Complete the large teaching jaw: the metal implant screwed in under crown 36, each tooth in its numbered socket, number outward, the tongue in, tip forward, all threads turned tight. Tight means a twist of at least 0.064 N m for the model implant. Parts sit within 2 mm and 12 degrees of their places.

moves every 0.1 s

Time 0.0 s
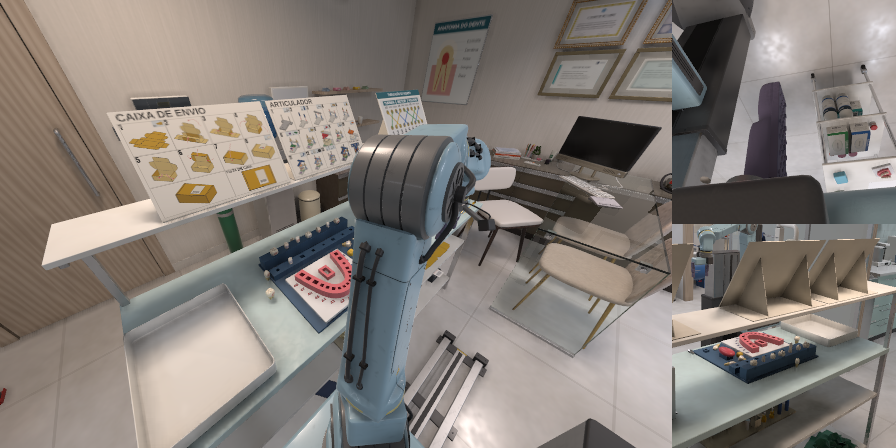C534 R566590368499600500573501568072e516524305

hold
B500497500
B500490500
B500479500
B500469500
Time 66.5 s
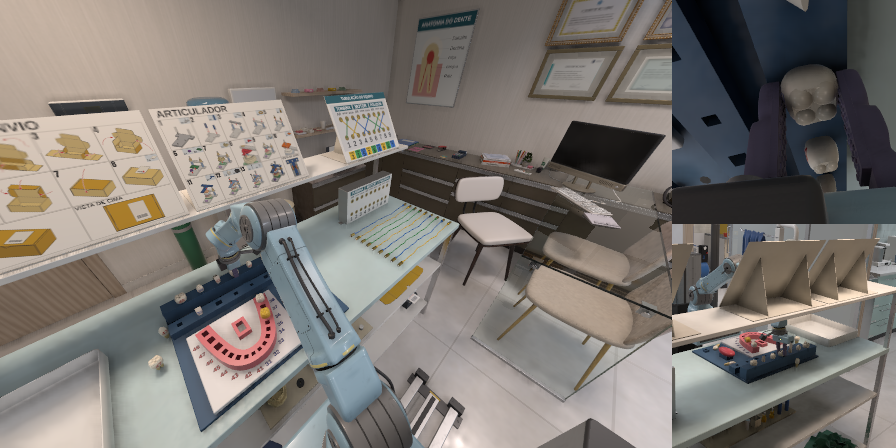C534 R403658399490599509433487573028e462566350

hold
R500495500
R501489500501500502500
R502485499507500506500
R502486498512500511500
R501491498515500513500e514476486
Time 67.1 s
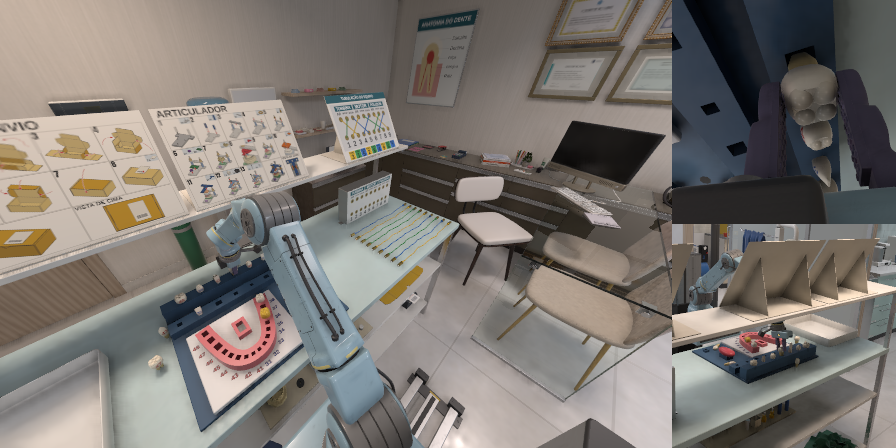C534 R403653399482597519434474571028e466559346

R502496499516500514500e510481487
R501499498515501515500e501484483
R503499496508509516500
R505498494499518516500
R508498494491525514500
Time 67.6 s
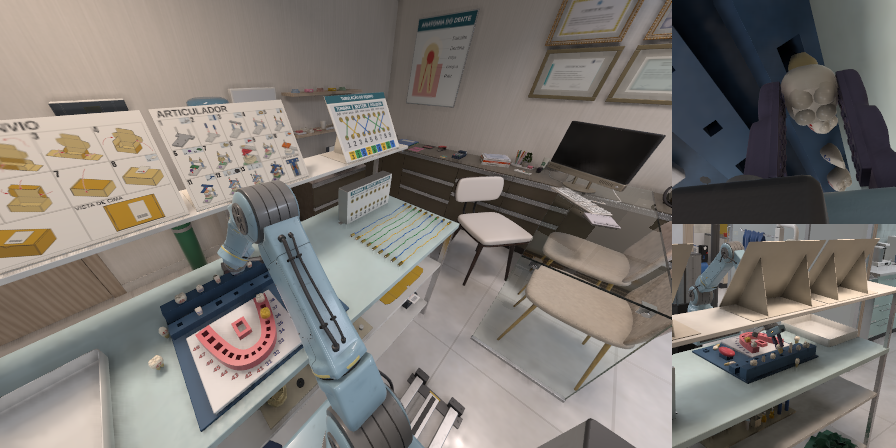C534 R405651397462583540457446572028e466551337

R509498493486528512500
R509498493484529511500
R509498493484529511500
R509498493484529511500
R509498493484530511500
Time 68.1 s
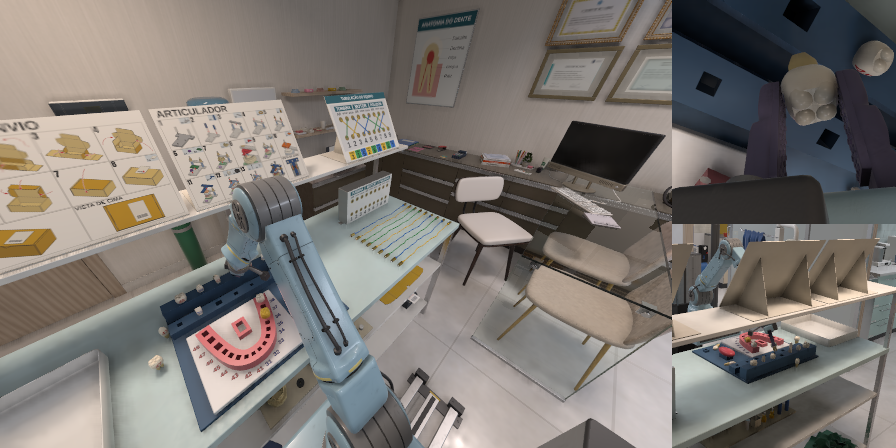C534 R410650393464586536514467593028e469548335

R509498493484530510500
R508498493484530509500
R509498493485530509500
R509498492485530509500
R508497493485530508500
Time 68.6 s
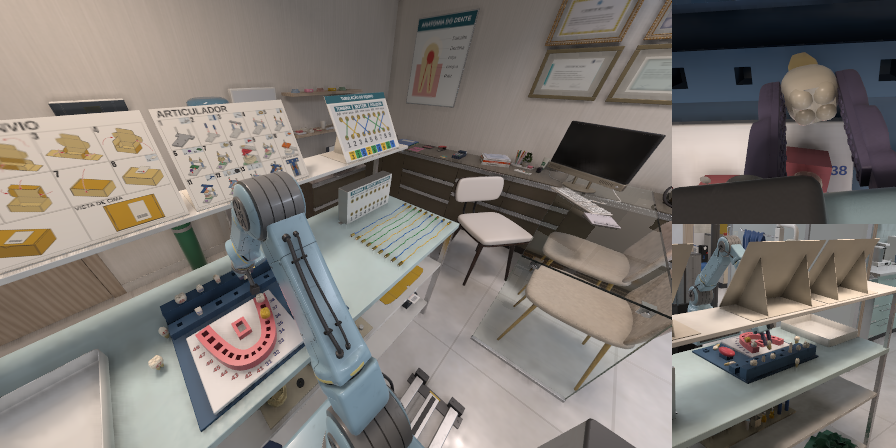C534 R414649389467589531563497577028e470545333

R509498493485531507500
R509498493486531507500
R509498493487531507500
R509498493486531506500
R509498493486532506500
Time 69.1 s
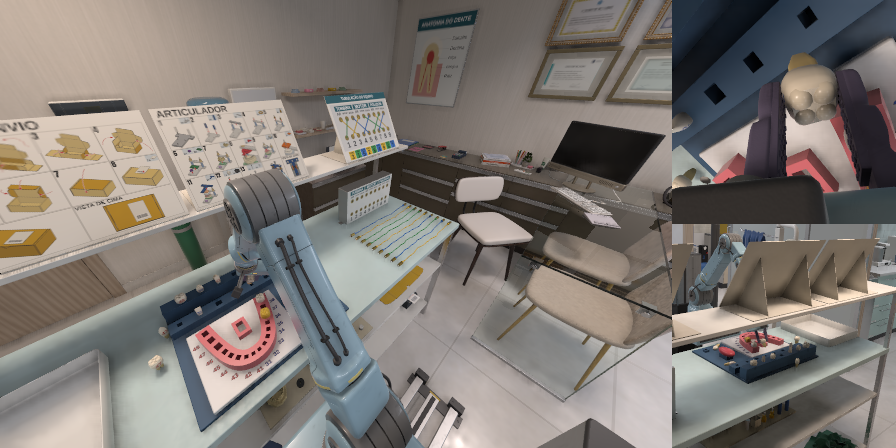C534 R420648385471593523595525519028e469543328

R509497493487532506500
R508497493487531505500
R508498493487532505500
R509498493488532504500
R509498493488532504500
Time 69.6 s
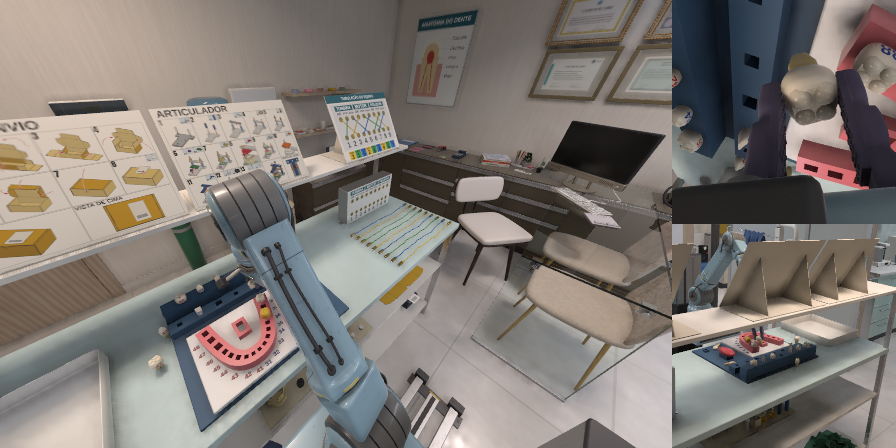C534 R424647381474595518586531460028e466541321

R509498493488533504500
R509498493488533503500
R509497492488533502500
R509498493489533502500
R509498493489533502500
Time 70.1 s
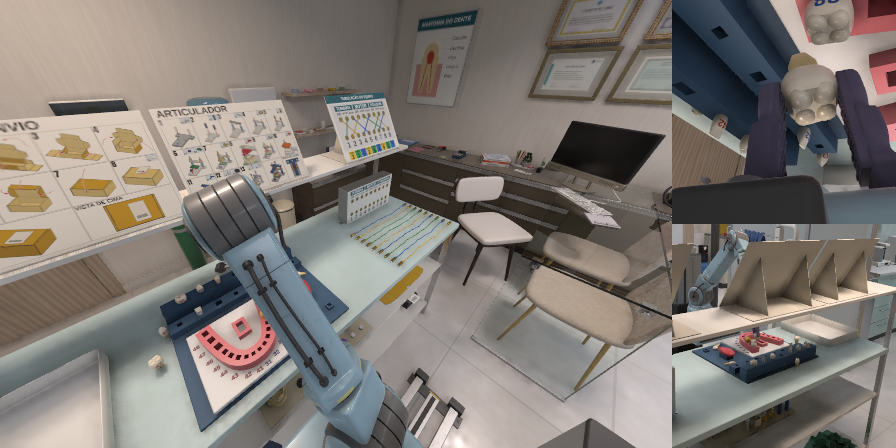C534 R429645377478597511537518409028e462541316

R509498493489533501500
R508498493490533501500
R508498492490533500500
R509498492490534500500
R509499493491533500500
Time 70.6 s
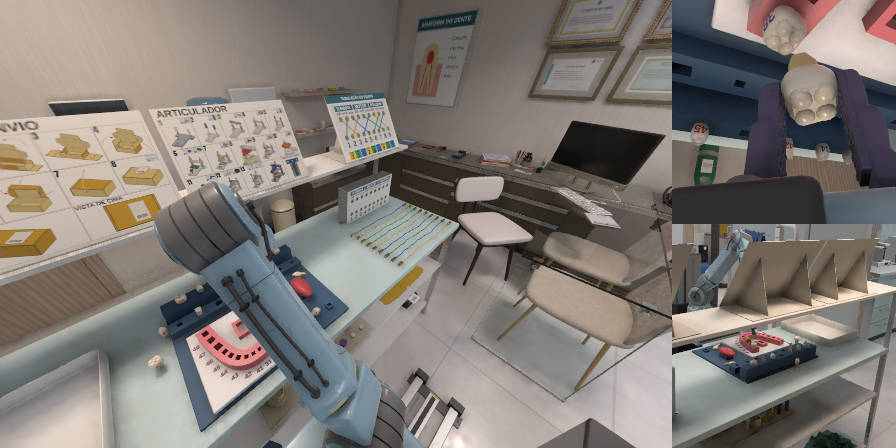C534 R434644373482598504474499404028e457542310

R509499493491533499500
R509501493491534498500
R509505493491533498500
R508510493492530498500
R507514494494526498500
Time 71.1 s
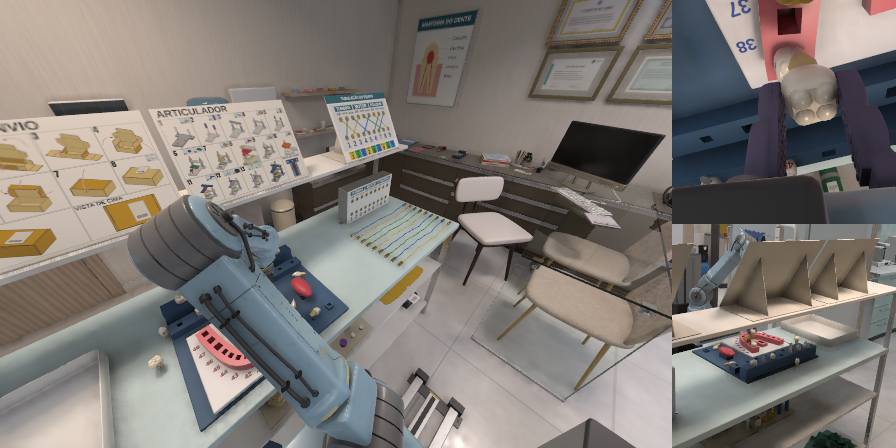C534 R439646369485599497422487439028e450545307

R503516497497517499500
R503517499498509499500
R502511499
hold
hold
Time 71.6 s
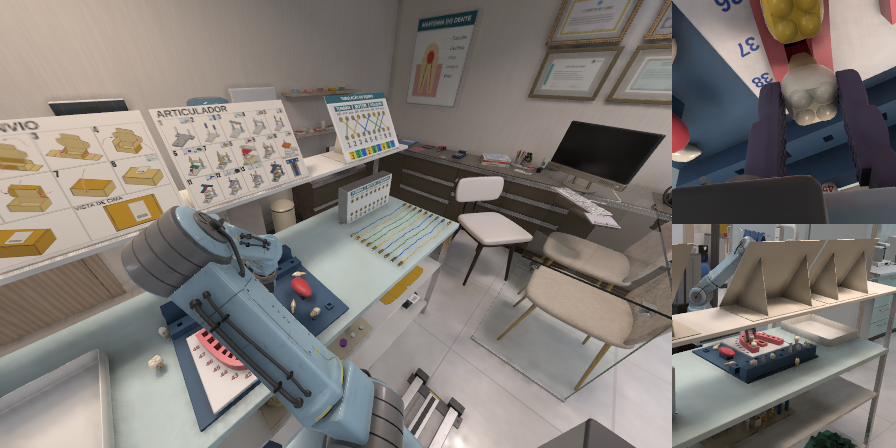C534 R440653368487599496413486453028e446549308

R499499501500500500500
hold
R500500500
R500501499499500499500
R500502499497501499500
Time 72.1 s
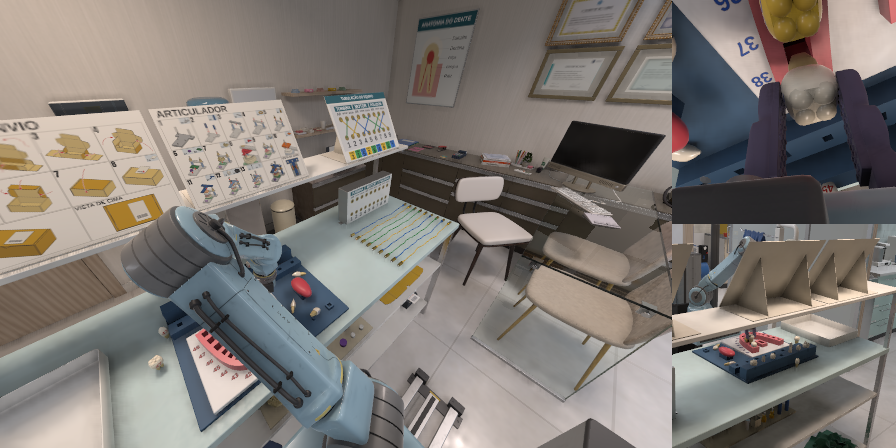C534 R440653368487599495413486453028e446549308

R500504500498501499500
R500506500
R499506499
R500505500
R500505500
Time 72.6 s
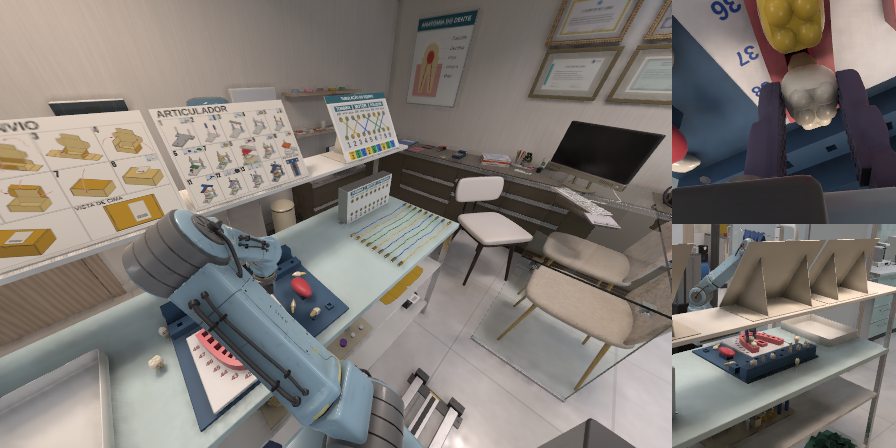C534 R440655368488599494412486454028e444551310

R500506500
R500506500
R500506501
R500506501
R500505501
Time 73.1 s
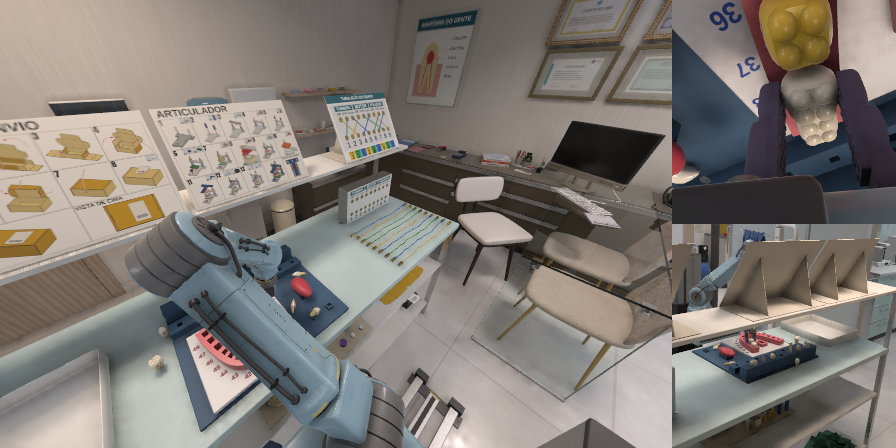C534 R440659367488599493412486454028e443553311

R500504501
R500504501
hold
R500501500
hold
hold
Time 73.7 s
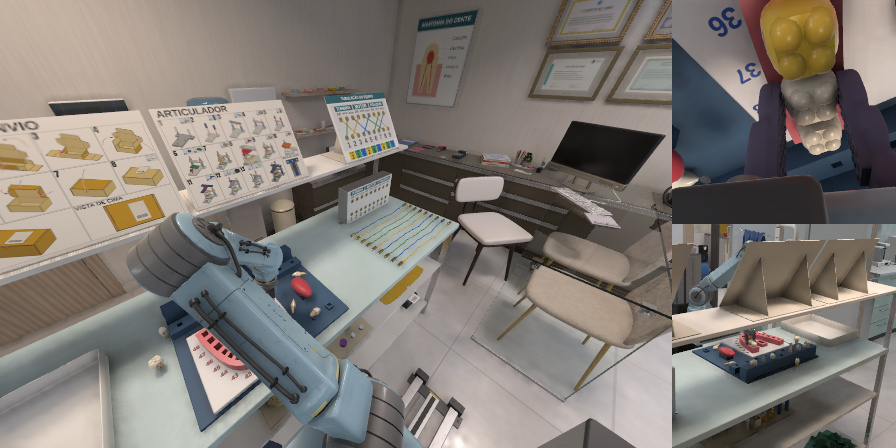C534 R440660367488599493412486454028e443554312

R500500500500500500510
R500500500500500500504
R500500500500500500504
R501500500
R501498501500498500500
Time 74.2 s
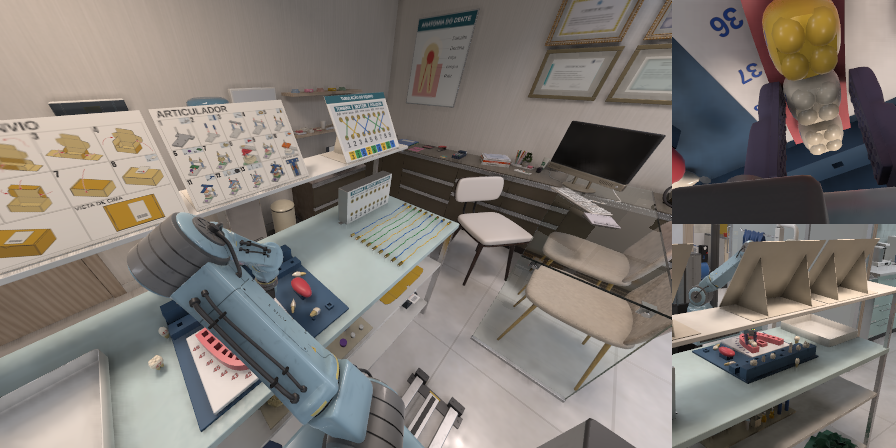C534 R441660367488599493412486454035e443554312

R501493501501495500500
R500490501502490499500
R498488500503483499500
R497487501503476499500
R498484501504471498503
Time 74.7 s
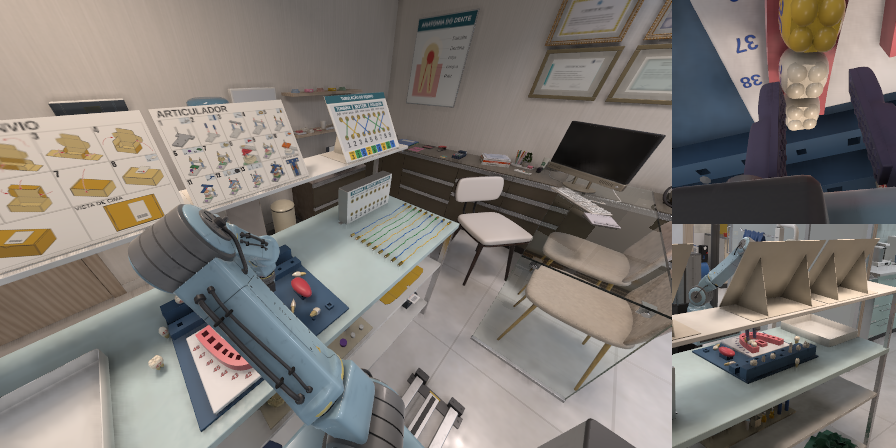C534 R440654368491599495431490429035e447550310

R498483501504470498500
R497483501504468498500
R498483502503468498504
R497483501503468497500
R497484501503471497505
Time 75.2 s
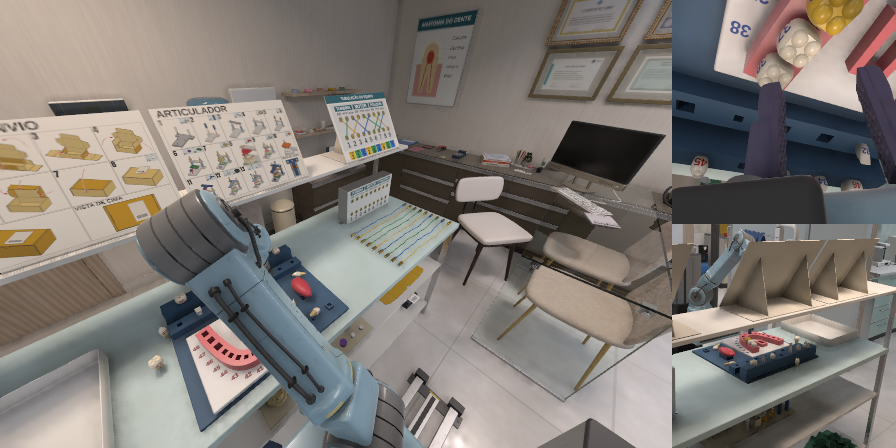C534 R439644369497600499484498401040e454543308

R497486500502475497500
R499489501501480498500
R499492501501485499500
R499495500500491499500
hold
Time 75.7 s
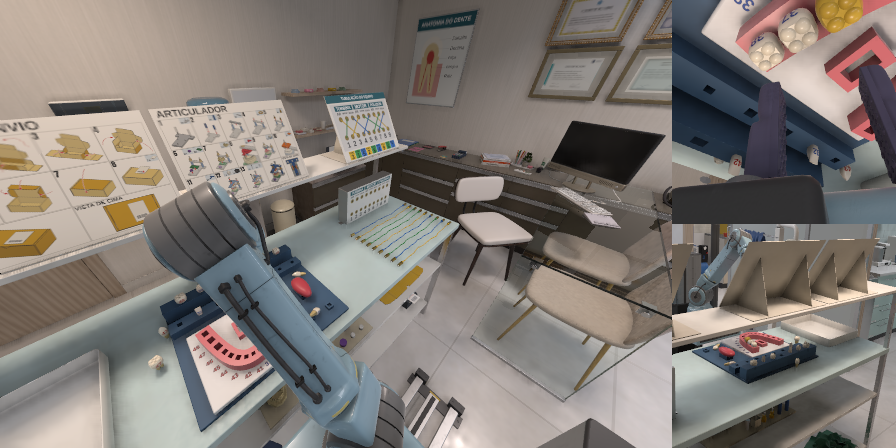C534 R438640369500600500513500401040e458540307

hold
hold
B500499500
B500492500
B500478500
B500463500
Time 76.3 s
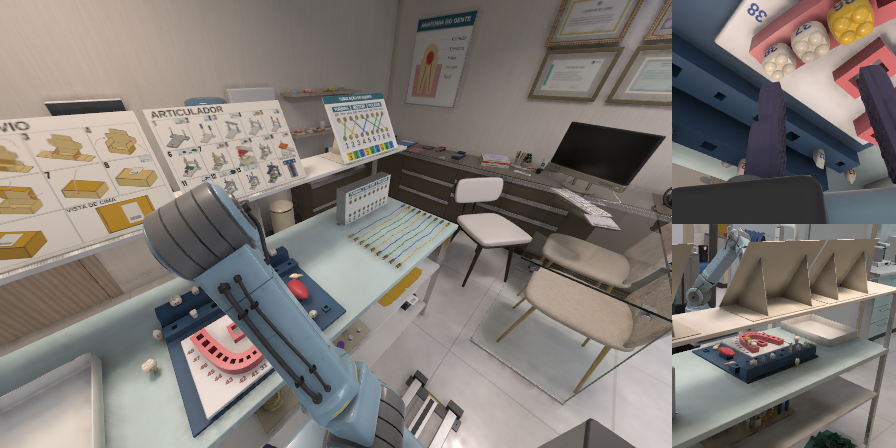C534 R438640369500600500513500401040e456540306

B500452500
B500448500
B500450500
R500500500 B500457500
B500469500
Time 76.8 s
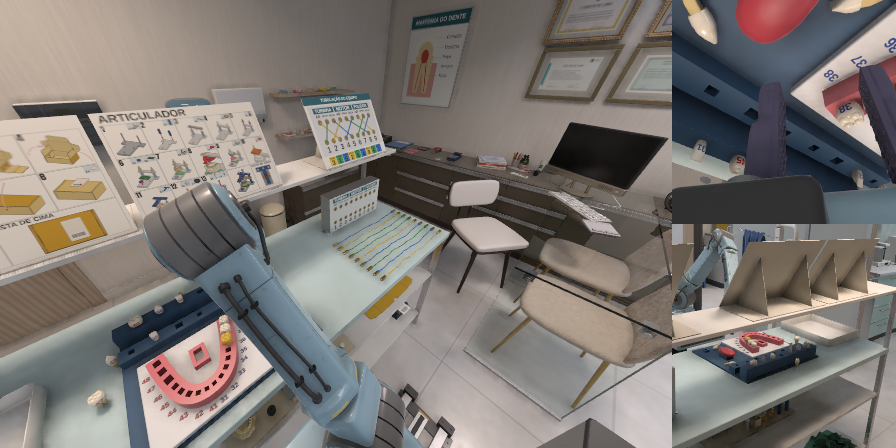C534 R438640369500600500513500401040e456540305

B500483500
hold
hold
hold
hold
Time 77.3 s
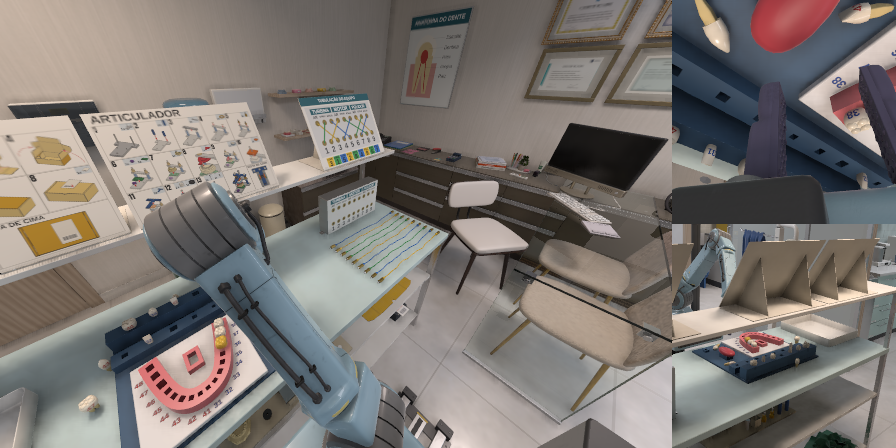C534 R438640369500600500513500401040e458540307

hold
hold
R501503497497497502500
R503506494493494505500
R506509490489490509500
R508512486486486514503
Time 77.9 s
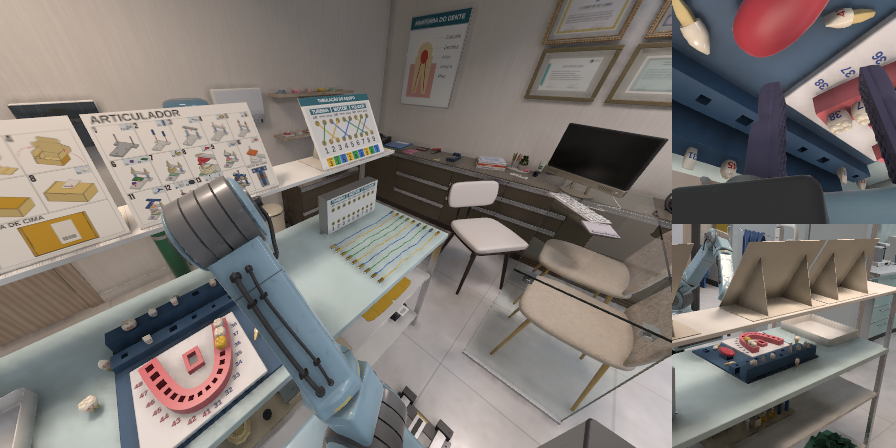C534 R439642367495600492519493402040e462539312

R509514483484483518500
R511516481482481521500
R511517481482481523500
R511516481483482525500
R511515481485483526500
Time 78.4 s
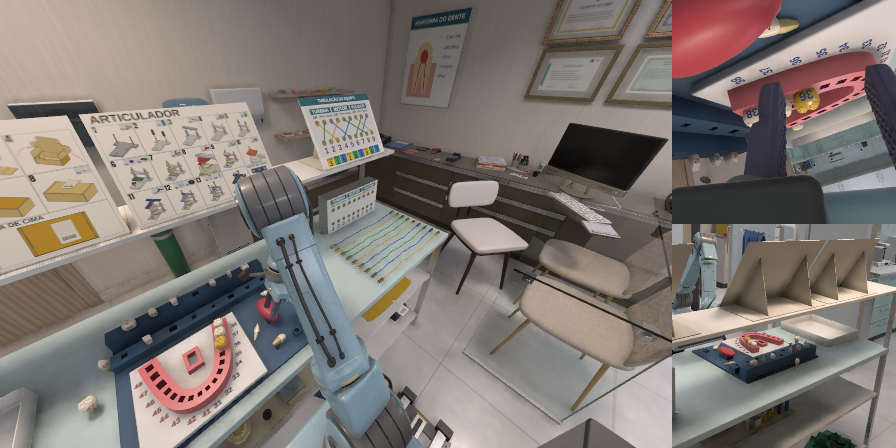C534 R445650356466582454559480422043e474543333

R511515481486485528503
R511513483488488526500
R510511486490490523500
R507508489492492517500
R504506493495495512500
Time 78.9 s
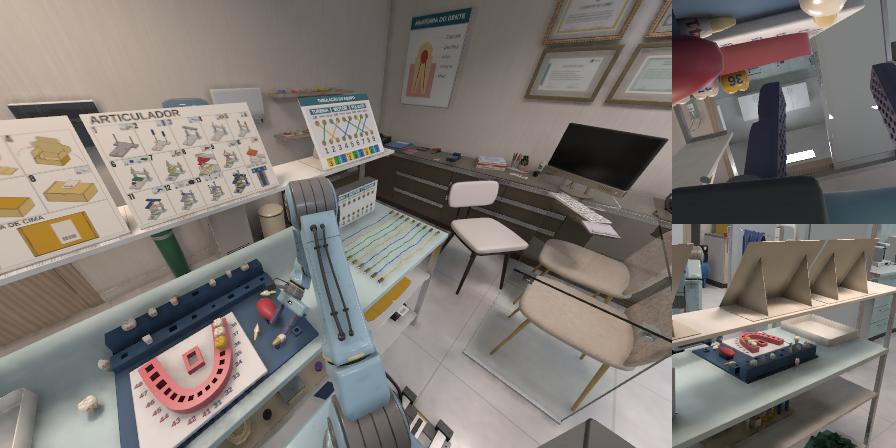C534 R450656348449552432579497439046e486556354

R502503496498498506500
hold
hold
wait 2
R500499500
hold
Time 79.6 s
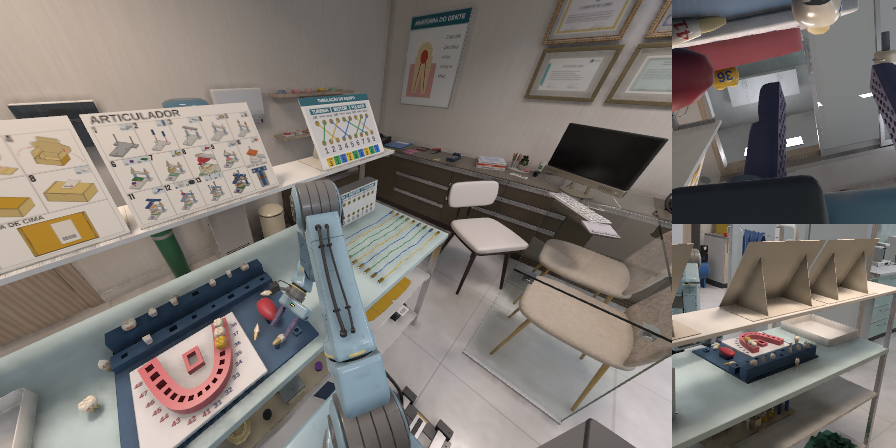C534 R450657347447546429581501441046e487558356

R500500499
hold
hold
hold
R501503500499499500496
R501506499499498499489
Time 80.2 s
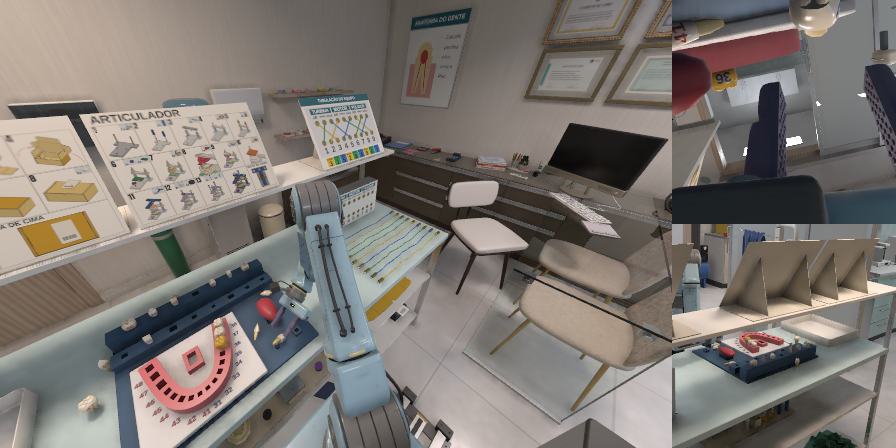C534 R451658347448545428581500442039e487558356

R502511498499498497500
R503514496498497497495
R504515497498497497500
R503515498
R501513498
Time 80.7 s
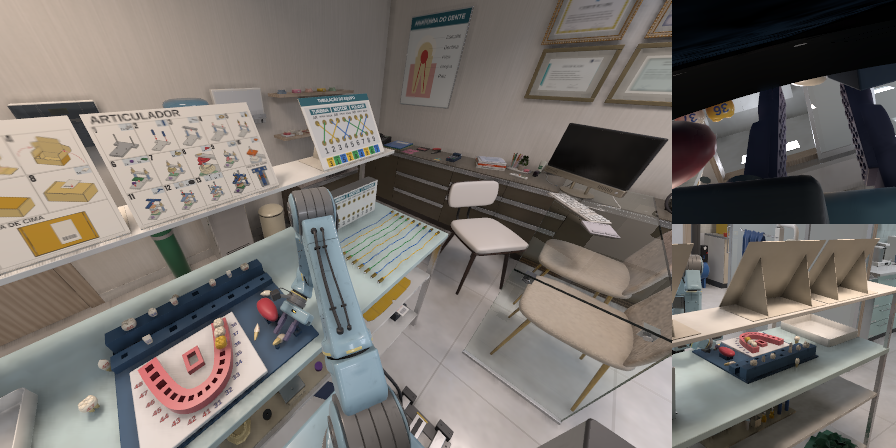C534 R452666345453546425583496445030e484564360

R501511499500500499495
R501506499
R502502499
hold
hold
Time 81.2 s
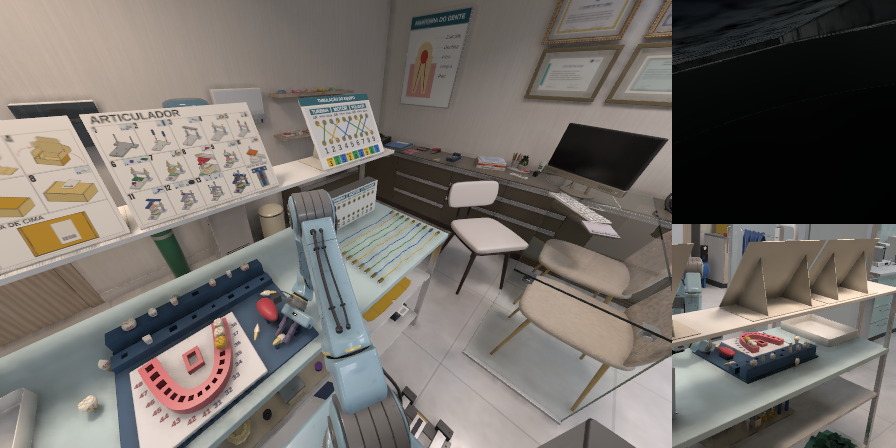C534 R453668345453546425583495445025e484566361

R500500500500500500475
hold
hold
hold
hold
hold
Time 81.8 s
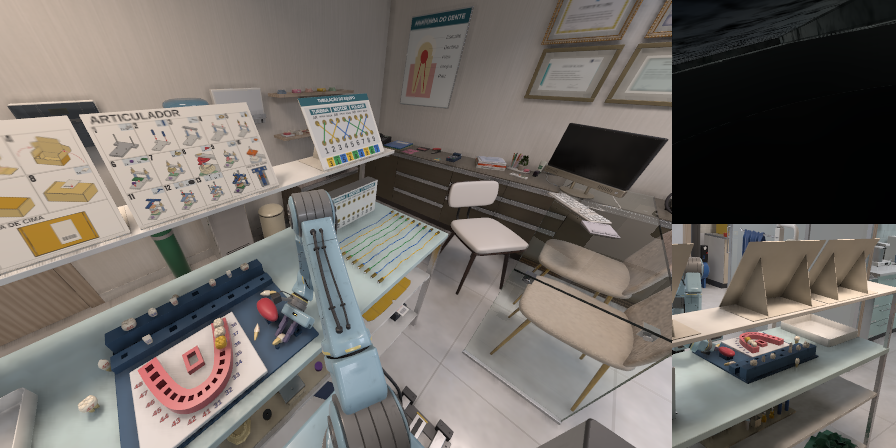C534 R453668345453546425583495445022e484566361

R498496499503499501500
R496491498507499502500
R491490495515499503500
R486491493523498504500
R481489491530496504500
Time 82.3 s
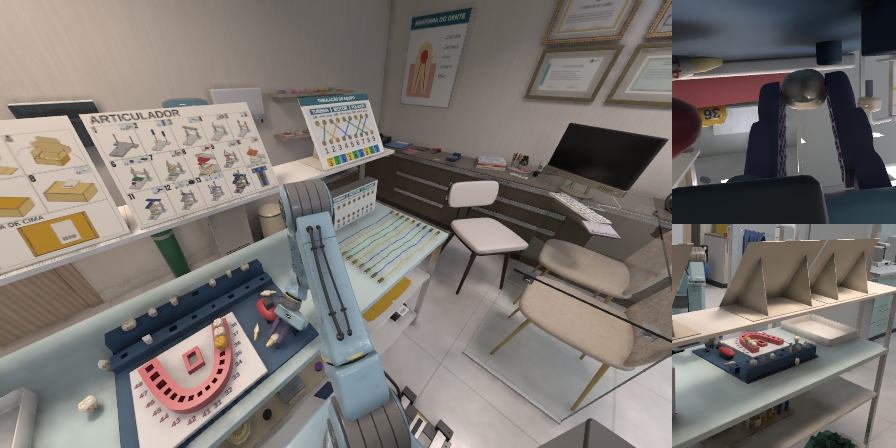C534 R448664342452563438585514449022e482556353

R479488491534494504500
R478487490535493504500
R479487490535493503500
R482488492531493500500
R486490494525494499500
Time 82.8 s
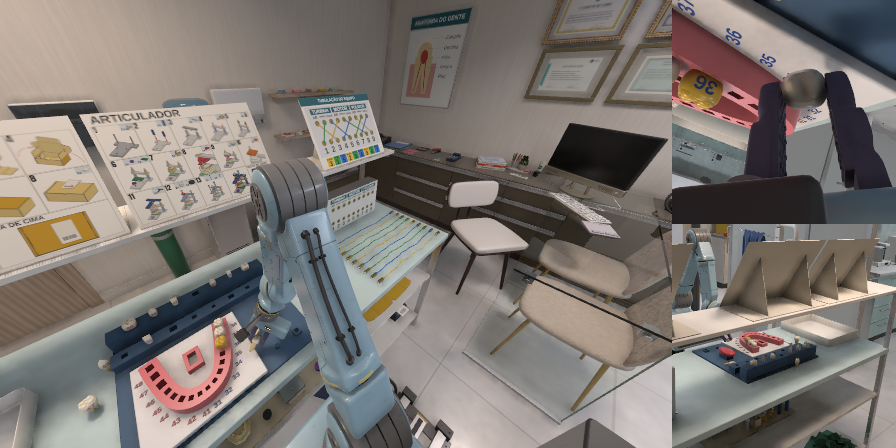C534 R437657337454587480588542479022e480538328

R487491495522495499500e495486468
R489492494519495499500e490489467
R490493495516496498500e488492469
R491494496515496498500e488494470
R491493496514496498500e488495470
